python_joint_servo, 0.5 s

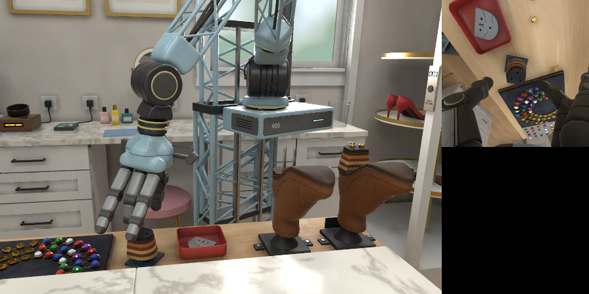R joints 35 41 -37 113 34 32 -44, 313 -563 115, -6 -10 -99, 67 -74 3, 91, tips 0 -58 176, 30 125 157, 0 56 178, -30 125 157. Torso joints 519. Camera 987 -836 436, -80 56 -24, 57 82 1
arm.servo_j([0.604, 0.720, -0.638, 1.979, 0.588, 0.565, -0.763])
arm.gripper.move(0.091)
arm.move_thumb(0.000, -0.058, 0.176)
arm.move_index(0.030, 0.125, 0.157)
arm.move_middle(0.000, 0.056, 0.178)
arm.move_ring(-0.030, 0.125, 0.157)
torso.move(0.519)

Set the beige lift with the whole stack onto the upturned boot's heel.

arm.servo_j([0.570, 0.752, -0.672, 1.965, 0.587, 0.559, -0.691])
arm.gripper.move(0.092)
arm.move_thumb(0.000, -0.060, 0.176)
